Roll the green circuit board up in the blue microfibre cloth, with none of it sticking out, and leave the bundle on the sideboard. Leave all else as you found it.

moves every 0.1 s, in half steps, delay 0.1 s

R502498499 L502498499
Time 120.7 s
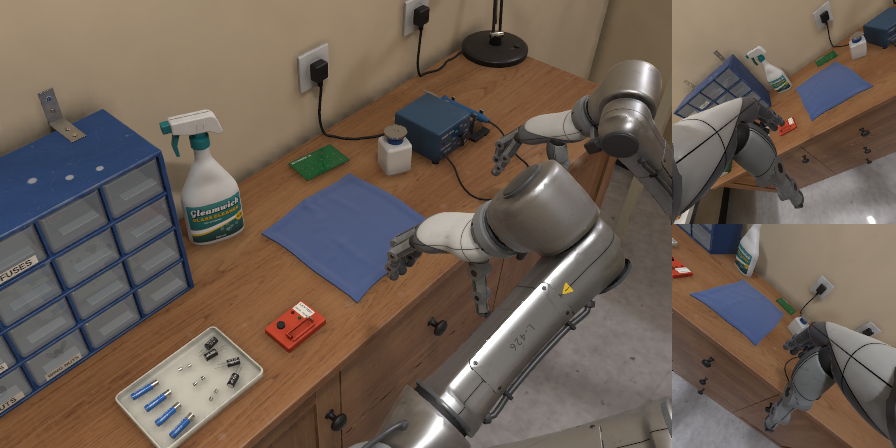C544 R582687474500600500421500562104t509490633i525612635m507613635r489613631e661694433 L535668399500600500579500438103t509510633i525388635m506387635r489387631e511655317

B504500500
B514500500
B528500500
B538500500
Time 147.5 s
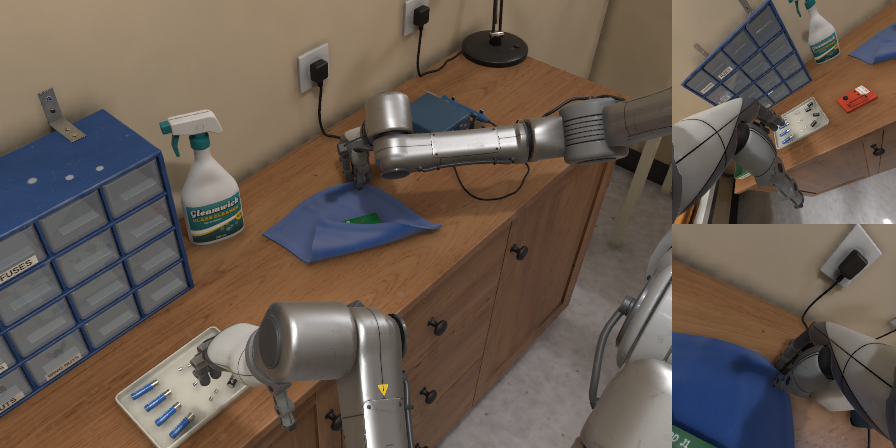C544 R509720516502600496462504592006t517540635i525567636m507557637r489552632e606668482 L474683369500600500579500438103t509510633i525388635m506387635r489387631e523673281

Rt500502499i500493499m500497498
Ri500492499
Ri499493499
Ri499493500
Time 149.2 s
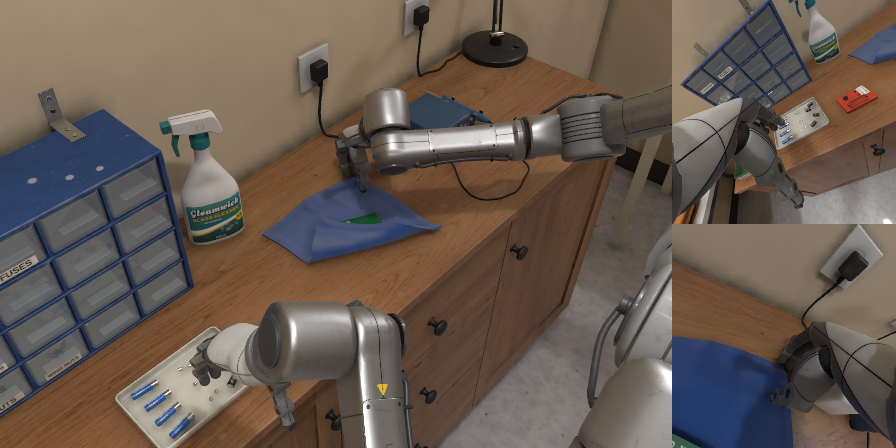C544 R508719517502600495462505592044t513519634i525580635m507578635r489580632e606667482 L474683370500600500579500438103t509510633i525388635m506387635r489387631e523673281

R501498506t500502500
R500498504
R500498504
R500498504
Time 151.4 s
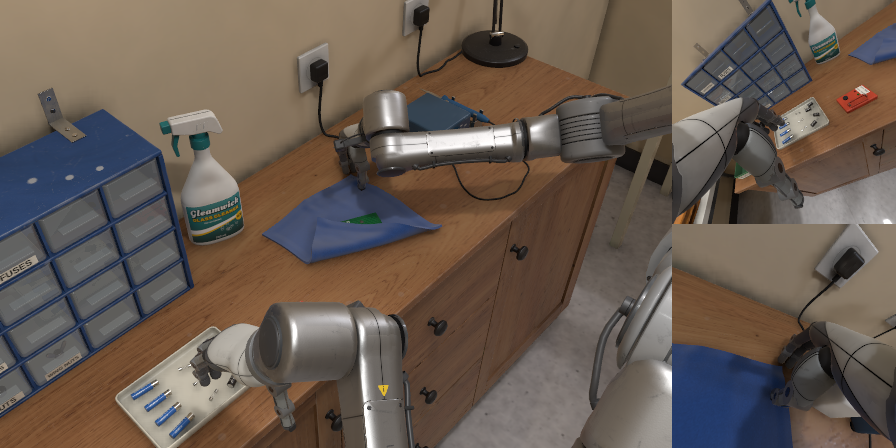C544 R508720519501600498465503594042t514522634i525580635m507580635r489580631e605667482 L474683369500600500579500438103t509510633i525388635m506387635r489387631e523673281

R507510495
R508510492m500496500r500496500
R508508492t501504500i500496500m500496500r500496500
R508508492m500496500r500496500
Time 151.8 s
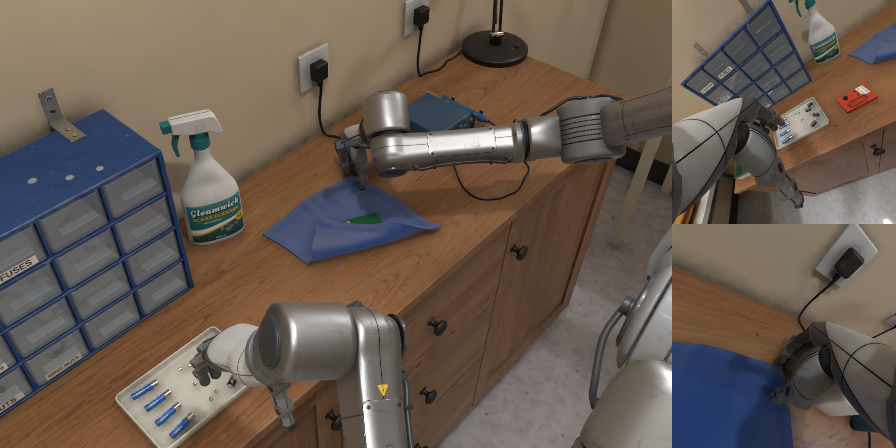C544 R508720519501600497465503594036t514524634i525578635m507576635r489575631e605667482 L474684370500600500579500438103t509510633i525388635m506387635r489387631e523673281

R506508493t500502500i500496500m500496500r500496500
R505508491t500502500i499496500m500496500r500496500
R505508491m500496500r500496500
R505506491t500501501i500496500m500496500r500496500
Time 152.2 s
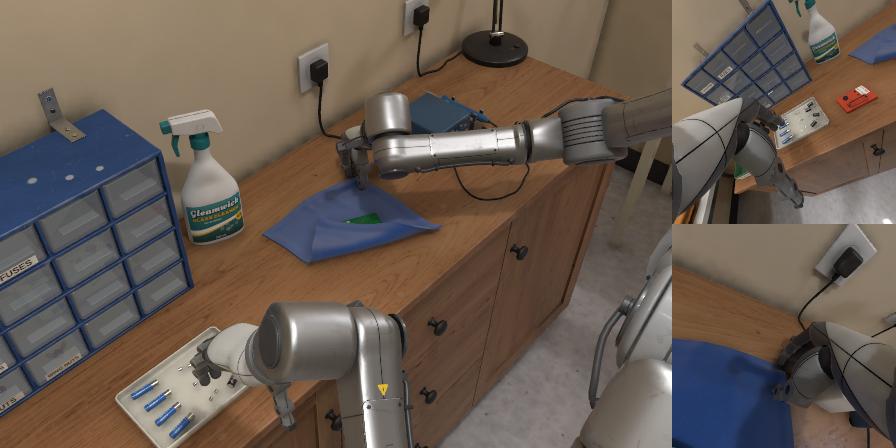C544 R509720518501600498465502594028t515529633i525575635m507571635r489570631e606668481 L474683370500600500579500438103t509510633i525388635m506387635r489387631e523673281

R507508491t500501501i500495500m500496500r500496500
R507508491t500501501m500496500r500496500
R505506491t500501501i500495500m500496500r500496500
R505508491t500501501i500495500m500496500r500496500
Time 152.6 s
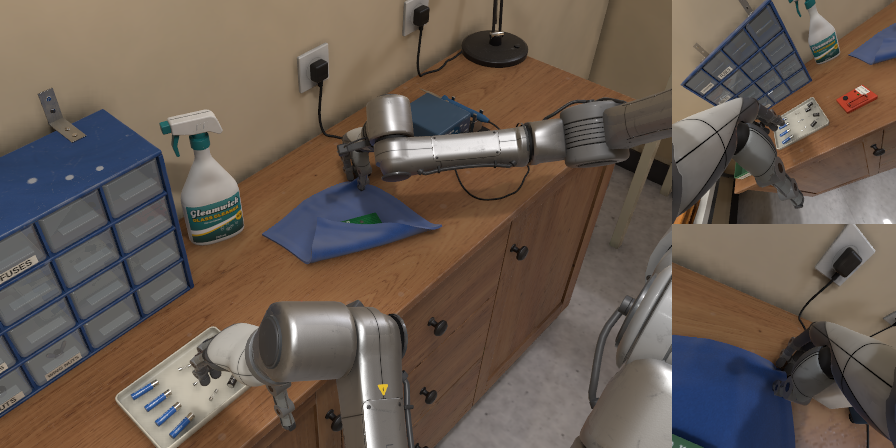C544 R509720516501600498465502594018t516534633i525571635m506566635r489565631e607669481 L474683370500600500579500438103t509510633i525388635m506387635r489387631e523673281

R505508491t500501501i500495500m500496500r500496500
R505508491t500501501i500495500m500495500r500495500
Rt500501501i500494500m500495500r500495500
Rt500501501i500494500m500495500r500495500
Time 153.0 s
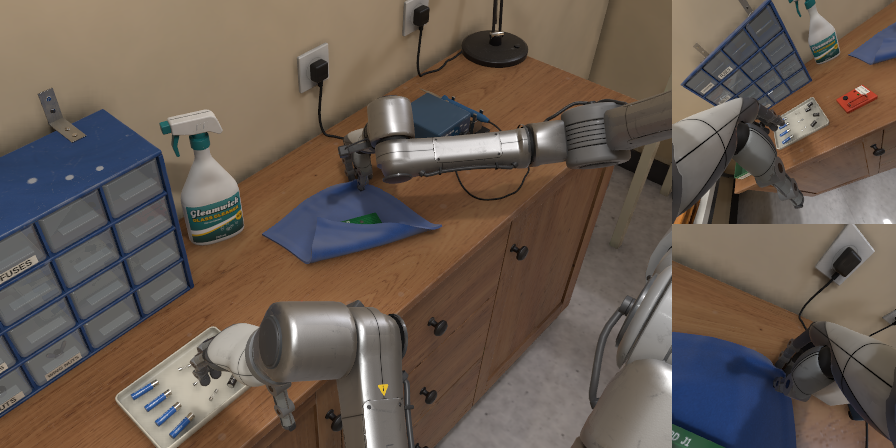C544 R510720515501600498465502594008t517539633i525566636m507561635r489560631e607669481 L474683369500600500579500438103t509510633i525388635m506387635r489387631e523673281

R503508497t500502501i500494500m500495500r500495500
Rt500503501i499493500m500495500r500495500
Rt501504500i499492499m500494499
Rt501506500i499491498m500494499
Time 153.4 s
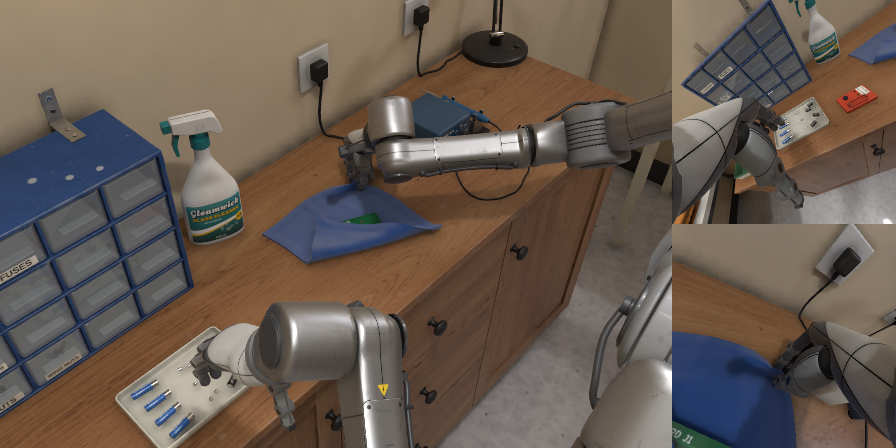C544 R510720515501600498465502594002t517541635i526561637m507557636r489554631e607669481 L474683369500600500579500438103t509510633i525388635m506387635r489387631e523673281

Rt501506498m500496498
Rt502514495i498489496m499493496
Rt503522491i496484494m499490495
Rt503524491i496484494
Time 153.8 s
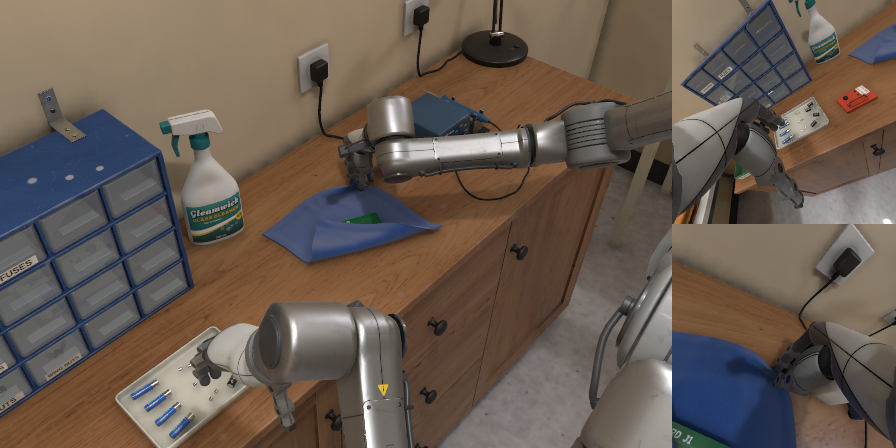C544 R510720515501600498465503594000t517541635i526558637m507556637r489552631e607669481 L474683369500600500579500438103t509510633i525388635m506387635r489387631e523673281

Rt503524491
Rt503524491
Rt503524491
Rt503523491
R503508497t503523491
R504504498t503523491
R505498496t503523491
R508482483503502501500t503523491
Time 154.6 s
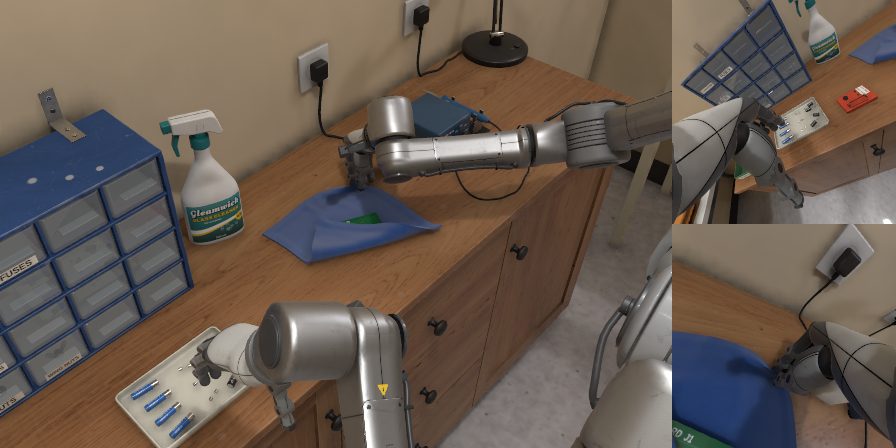C544 R510720515501600498465503594000t517542635i527557637m507555637r489552631e607669481 L474683370500600500579500438103t509510633i525388635m506387635r489387631e522673281

R513462470505502502500t503523491
R518440455510500502500t503523491
R521428447512500503500t503523491
R523430438512500503500t503523491e512506497
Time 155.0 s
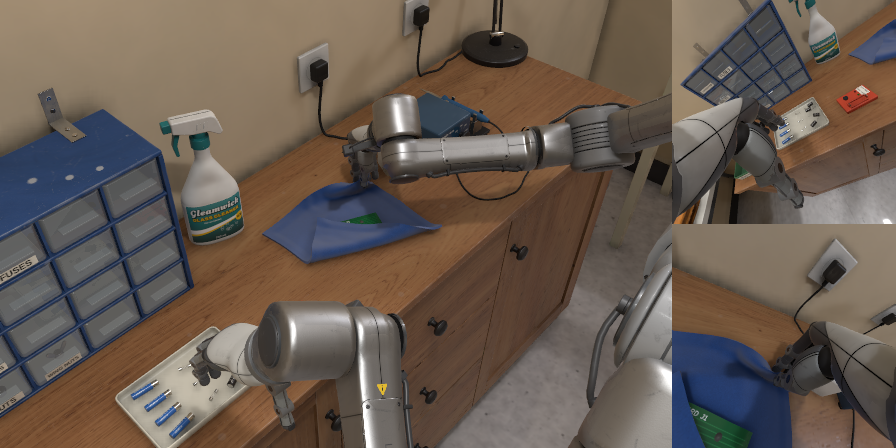C544 R512712509500600502466498594000t517542635i527557637m507555637r489552631e610671480 L474683370500600500579500438103t509510633i525388635m506387635r489387631e523673281

R526444430512500503500t503523491e510510493
R530470422518500505500t503523491
R531496415522500506500t503523491
R531520419525500509500t503523491
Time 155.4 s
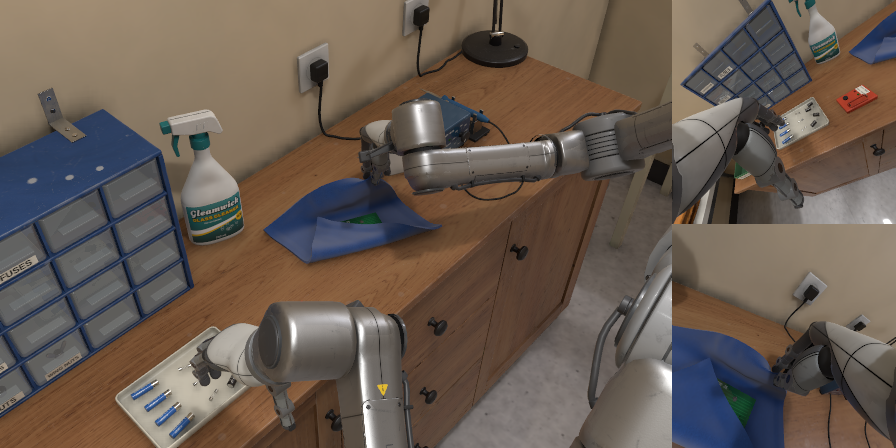C544 R517701495495599513466486593000t517542635i527557637m507555637r489552631e614674478 L474684370500600500579500438103t509510633i525388635m506387635r489387631e523673281

R529538426528500510500t503523491
R526552434530500509500t503523491e520528465
R522554440527500508500t503523491e514522468
R518544451523498508500t503523491e510520472
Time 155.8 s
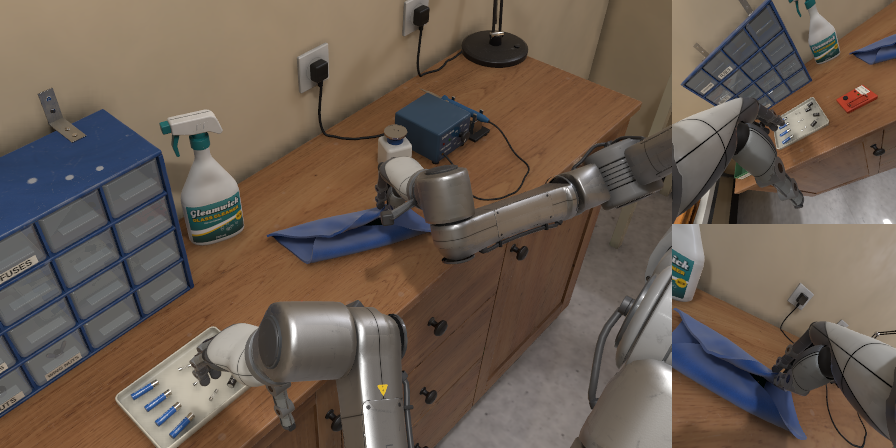C544 R523708479488594533468465588000t517542635i527558637m507556637r489552631e619682470 L474683369500600500579500438103t509510633i525388635m506387635r489387631e522673281

R514532466516498506500t503523491e508514479
R508516483t503523491
Rt503523491
Rt503523491
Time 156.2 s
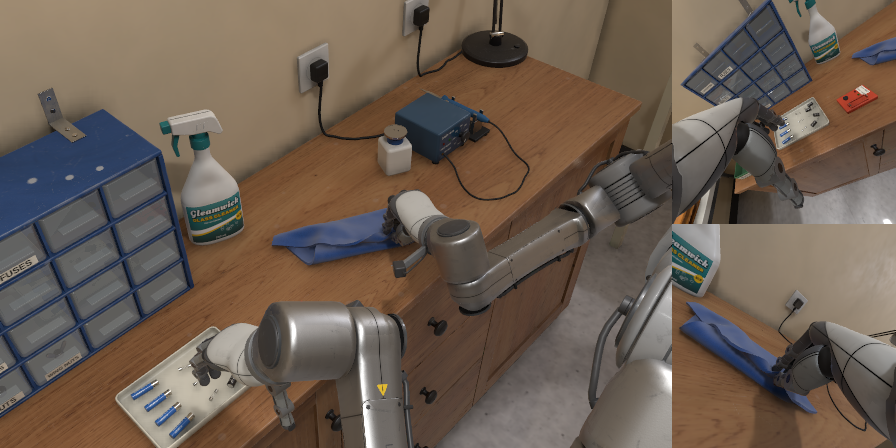C544 R525714472484588544469453583000t517542635i527558637m507556637r489552631e621685465 L474683369500600500579500438103t509510633i525388635m506387635r489387631e523673281

Rt503523491
Rt503523491
Rt503523491
Rt502518493i496489495m499494496r500503501
R503498501495500498500t499502498i498503499m500508499r500512501
R503496501t497484500i500517500m499519499r500523501
R503494501495500498500t496478500i500519499m499522499r500524500
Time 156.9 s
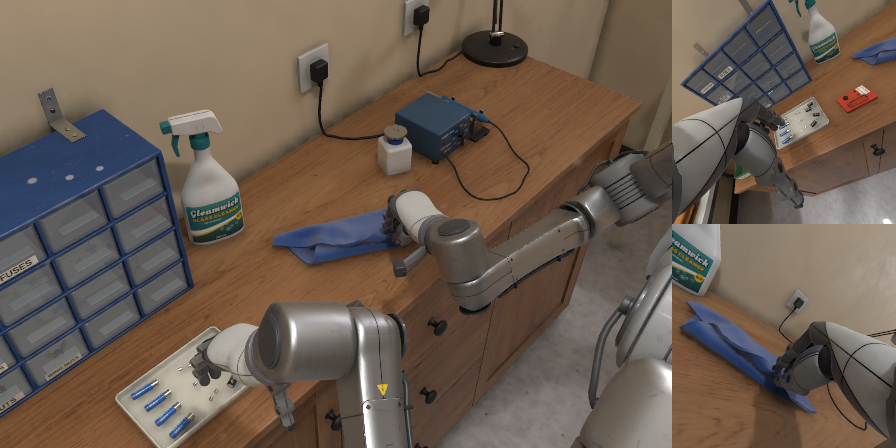C544 R525714472485589542469455584000t517543634i526559637m507557636r489555632e621685465 L474683370500600500579500438103t509510633i525388635m506387635r489387631e523673281

R503492501492500497500t496478500i499518499m499517499
R503490501490500498500t498490500i499509499r500508499
R504482494493500499500
R507472486t500501500
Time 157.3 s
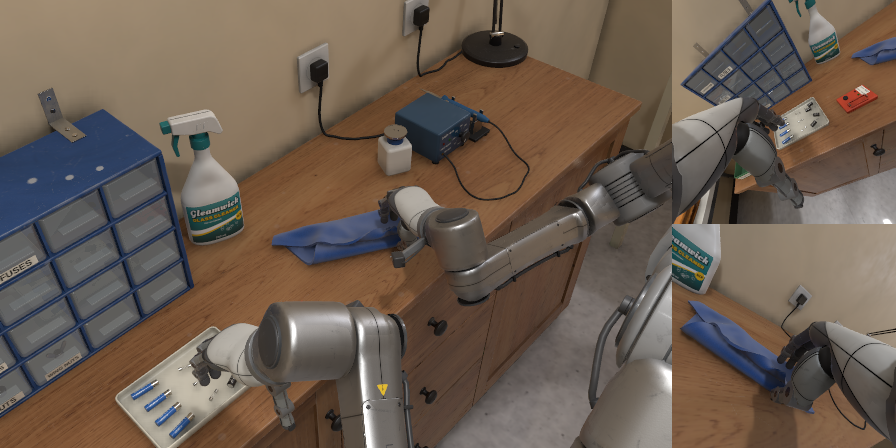C544 R525713472487592538468460586042t514521634i525579635m506579635r489579632e621684466 L474683370500600500579500438103t509510633i525388635m506387635r489387631e523673281

R508458479497500499500
R509448476495500498500e489508481
R509436476487502495500e487520454
R511422476480502493500e473518448
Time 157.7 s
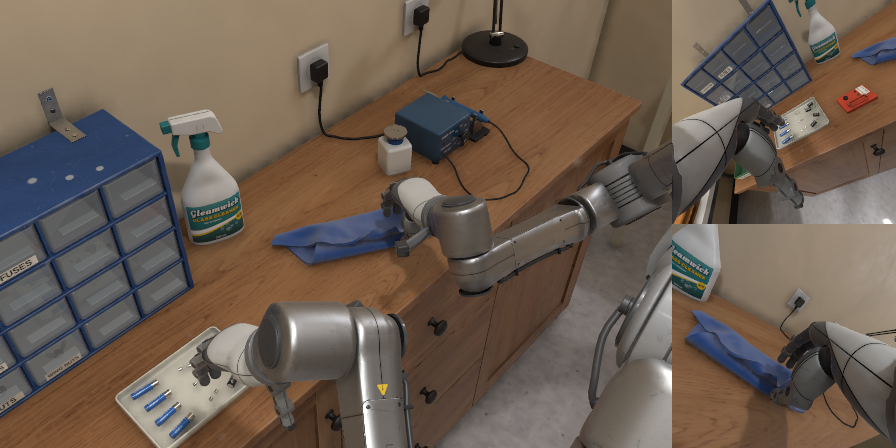C544 R526705468487593534467463587042t514522634i525580635m506580635r489580631e620685464 L474684370500600500579500438103t509510633i525388635m506387635r489387631e523673281

R511414476479502492500e458506459
R509416476479500492500e449510428
R507430480482500493500e451518395
R507450486487502495500e458514396
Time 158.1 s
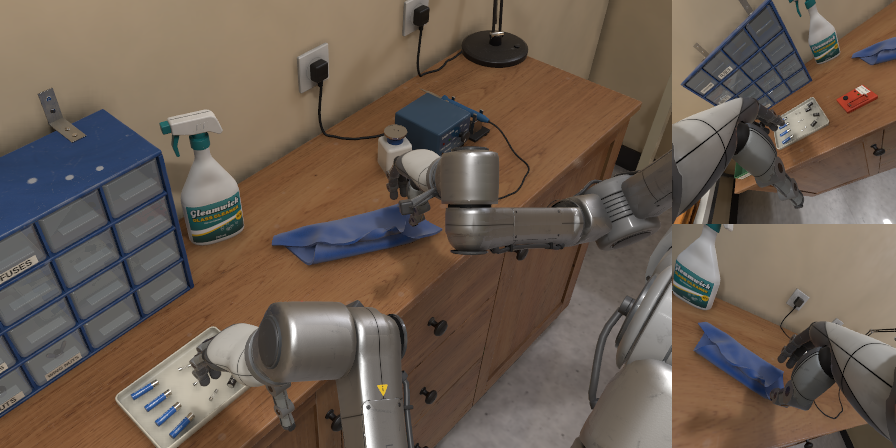C544 R528688462493598519466480592042t514522634i525580635m506580635r489580631e613689451 L474683370500600500579500438103t509510633i525388635m506387635r489387631e523673281

R505470491e471504432
Re487500471
R504498500502500499500
hold
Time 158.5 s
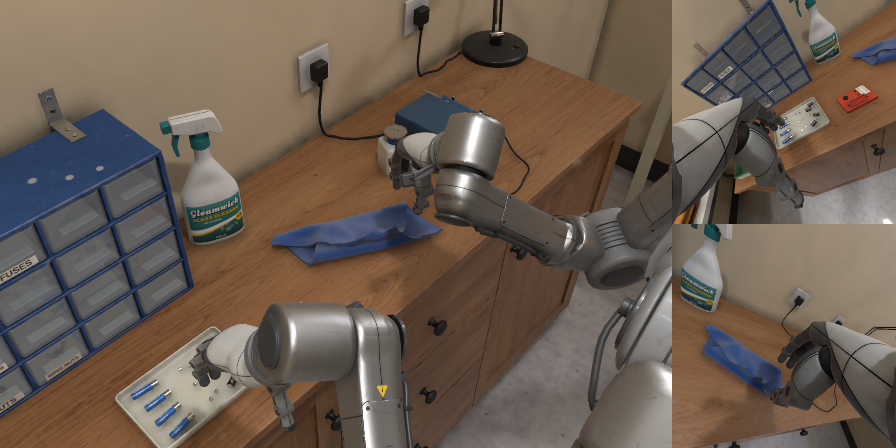C544 R529681460495599513466486593042t514522634i525580635m506580635r489580631e607690436 L474684369500600500579500438103t509510633i525388635m506387635r489387631e522673281

R503498501
hold
hold
hold
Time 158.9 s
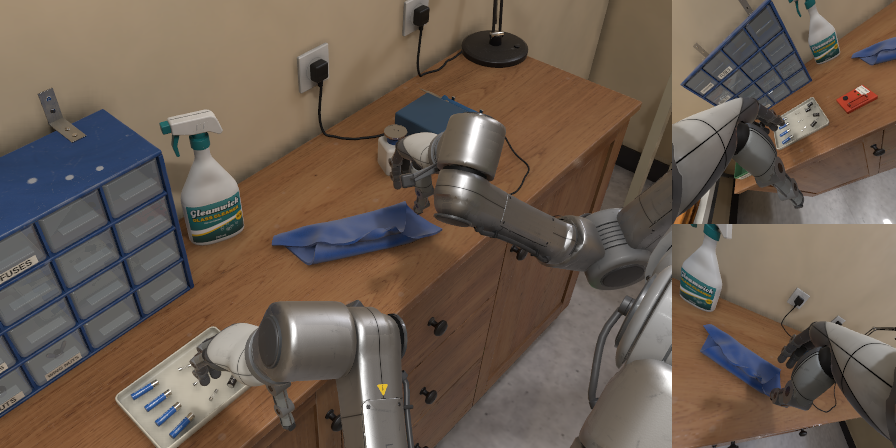C544 R529681460495599513466486593042t514522634i525580635m506580635r489580631e607690436 L474683370500600500579500438103t509510633i525388635m506387635r489387631e522673281

hold
hold
hold
hold
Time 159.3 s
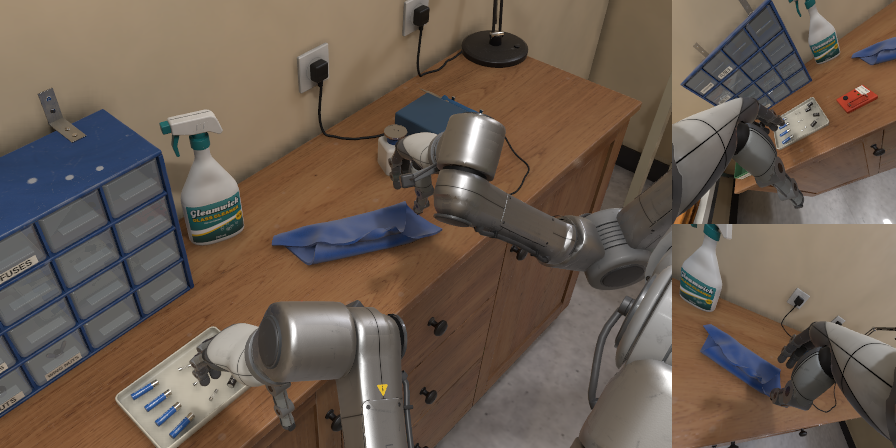C544 R529681460495599513466486593042t514522634i525580635m506580635r489580631e607690436 L474684370500600500579500438103t509510633i525388635m506387635r489387631e522673281

hold
hold
hold
hold
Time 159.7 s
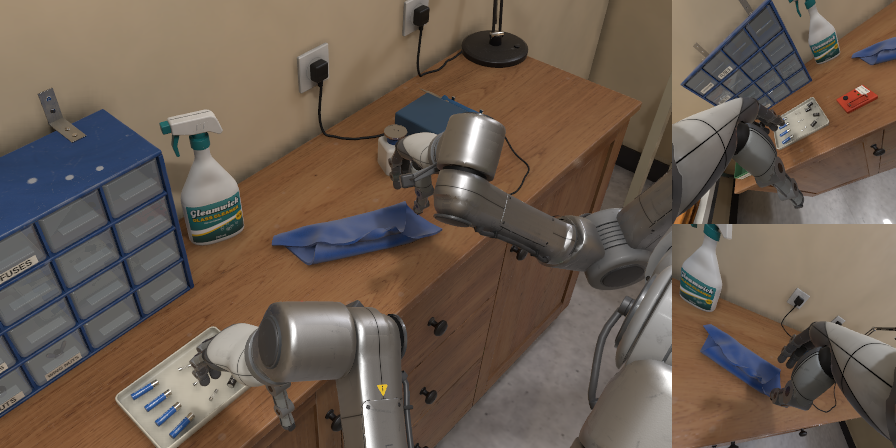C544 R529681460495599513466486593042t514522634i525580635m506580635r489580631e607690436 L474683370500600500579500438103t509510633i525388635m506387635r489387631e522673281

done
